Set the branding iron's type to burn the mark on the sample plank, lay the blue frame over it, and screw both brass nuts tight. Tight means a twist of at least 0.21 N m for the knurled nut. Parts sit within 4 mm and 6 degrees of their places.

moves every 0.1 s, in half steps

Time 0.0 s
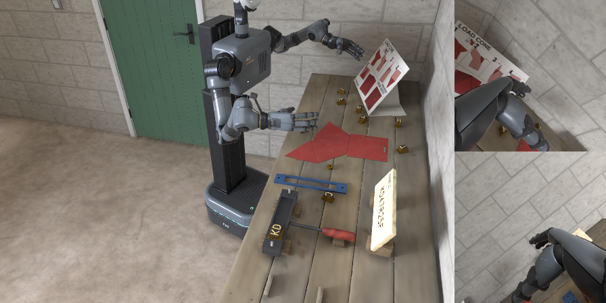C537 R553675534583516554556487418096t517487622i529606624m506607625r482607621e480732593 L635677671520526406406480474096t517513622i529394624m506393625r482393621e562702778

hold
Lm500502500
Lm500519499r501511502
Lm500544486r504542495
Li500501500m500554464r505563468
Lm500540458r503550450
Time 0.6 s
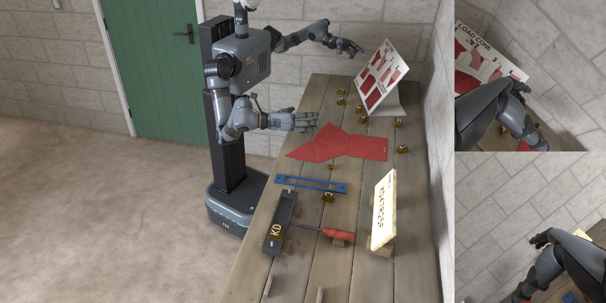C537 R553675534583516554556487418096t517487622i529606624m506607625r482607621e480732593 L635677671520526406406480474075t517513622i529395624m506447599r487450602e562702778

Lm500517470r501522458
hold
Lm500501494r500501493
Li500501501m500500496r500499495
L509496494504498500500t500494502i499511502m500500497
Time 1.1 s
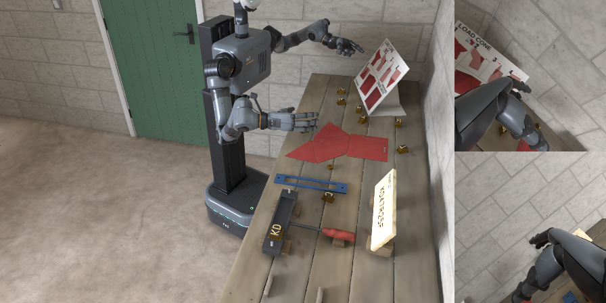C537 R553675534583516554556487418096t517487622i529606624m506607625r482607621e480732593 L635677671520526406406480474070t517513622i529396624m506456576r487460568e562702778

L521492482509496501500t500489502i498516502
L534496472517492503500t500488501i499512500
L544504464523486505500t500489500i500502499
L543514461526484507500t500497500i500501500
L537524464530484509500
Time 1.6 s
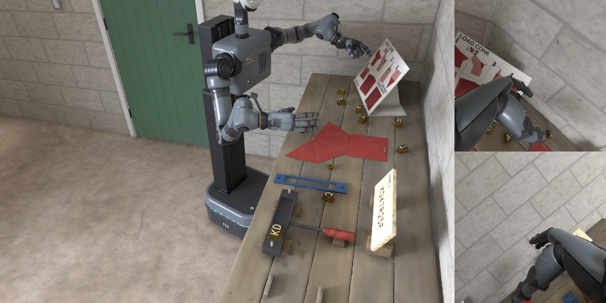C537 R554675534583516554556487418096t517487622i529606624m506607625r482607621e480732593 L646679662528545415410481461049t517499624i528410625m506456575r487460567e584687774

L529534469530484509500t500496500i500507500m500500499r500500499
L520542472530484509500t500498500i500501500m500501500
L516552479530482509500t500493500i500506500m500500499e555424450
L514562485529482511500t500500499i500497500m500500501e554480444
L510574485527484513500t500501500m500499500e550534439
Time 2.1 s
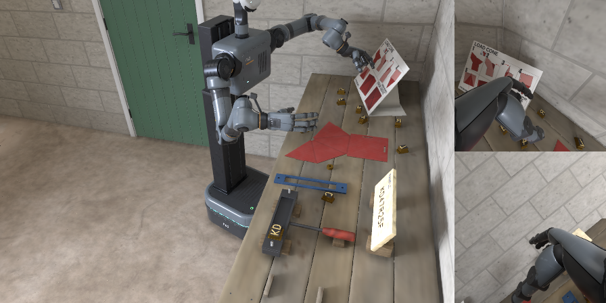C537 R553676534583516554556487418096t517487622i529606624m506607625r482607621e480732593 L652694657535569436420487441043t517495623i527413625m506456575r487460566e601667761

L503586483526486512500m500500501e544558438
L500594486522488509500e530562448
L498598489520490510500
L495598492514492509500
L497598493510492506500m500500499
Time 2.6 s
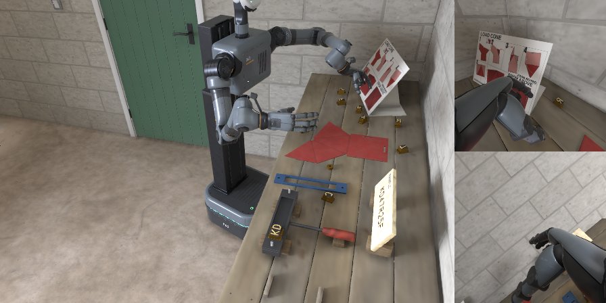C537 R553675534583516554556487418096t517487622i529606624m506607625r482607621e480732593 L652722655534582454428491431047t517497624i527411625m506456576r487460566e608682748

L500598496508494505500
L500596496505496503500
L499584497503498502500
L499564497
L500542500e492524497
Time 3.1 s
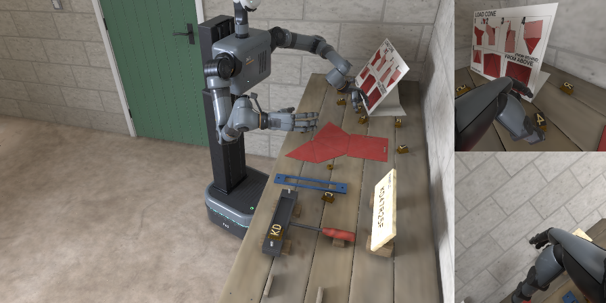C537 R553675534583516554556487418096t517487622i529606624m506607625r482607621e480732593 L652744654533585459430493429047t517497624i527411625m506456575r487460566e607692743

L500522500
L500510500
hold
hold
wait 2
L502512497t500499500i500502500
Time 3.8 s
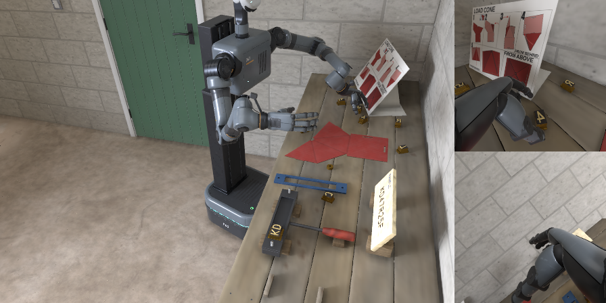C537 R553675534583516554556487418096t517487622i529606624m506607625r482607621e480732593 L652747654533585458430493429047t517497624i527411625m506456575r487460566e607694743

L506524494500498500500t500493500i499508500
L508532491t500490500i499511500
L506534490t500490500i500504500e502508485
L506528490499500502500t500499500i500504500e507498485
L507522493t500499500e506498487
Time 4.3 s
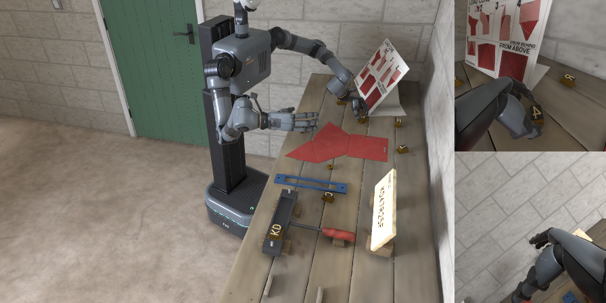C537 R553675534583516554556487418096t517487622i529606624m506607625r482607621e480732593 L654754652533585459430492429033t517487624i527420625m506456575r487460566e607697739

L503516495500500500500e503500492
L501508498t500498500
L500502500t500499500i500503500
Lt500493499i499509499m500500498r500500499
L500500500t500499500i500501500m500500501r500500501
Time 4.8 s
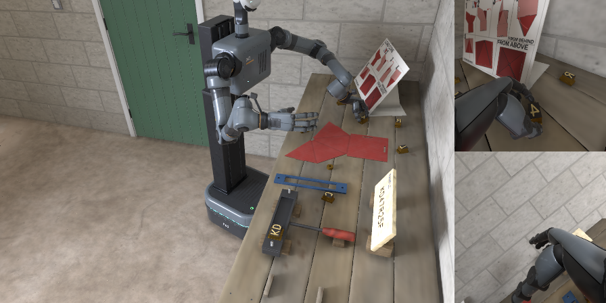C537 R553675534583516554556487418096t517487622i529606624m506607625r482607621e480732593 L654757651533585459430492429028t517485624i526426625m506456574r487460566e608697738

Li500497500m500500501r500500501
Lt500498500i500502500
Lt500492500i499508500
Lt500488500i499511500
Lt500497500i500502500
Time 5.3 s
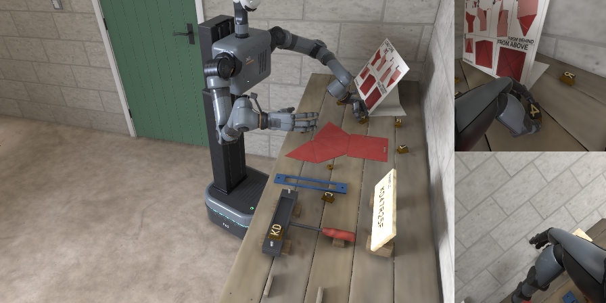C537 R553675534583516554556487418096t517487622i529606624m506607625r482607621e480732593 L654757651533585459430492429018t517478624i526431625m506456575r487460567e608697738

Lt501495499i500506498m500500498r500500498
Lt501489497i499512496m500500497r500500497
L500498500t501486497i499514496m500500497r500500497
L500484500t501484496i499515496m500500497r500500497
L500468500m500500497r500500497
L500450500t504485497i499515496m500500497r500500497
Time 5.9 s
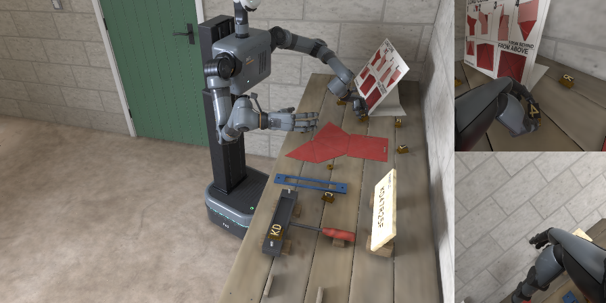C537 R554675534583516554556487418096t517487622i529606624m506607625r482607621e480732593 L655753651533585459431492429015t515476623i525432625m506456570r487459562e608696739

L499434502m500500497r500500497
L499420502
L500412500m500500497r500499497
L500410500
L500410500m500500497r500499498
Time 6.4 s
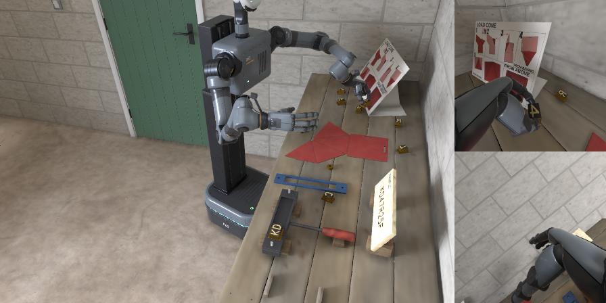C537 R554675534583516554556487418096t517487622i529606624m506607625r482607621e480732593 L654730651533585458431492428016t516476623i525432625m506456566r487458558e611686740

L500414500e507474500
L500424500
L501442503
L502460501
L500480500
